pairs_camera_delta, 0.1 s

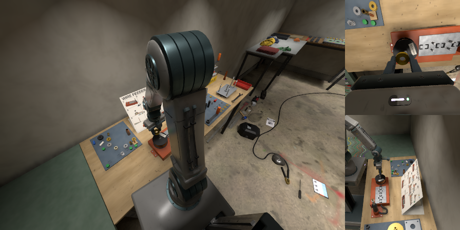R -97 98 699, -1 68 73, 73 -50 47, 37. Base. Camera 765, 0 -68 -73

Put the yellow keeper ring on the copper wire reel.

position x=+14 y=+6 z=+5 rotation rx=+0.0 ry=+0.2 rz=-0.2 grip=-14 | base forward=+0 left=+0 turn_left=+0.0
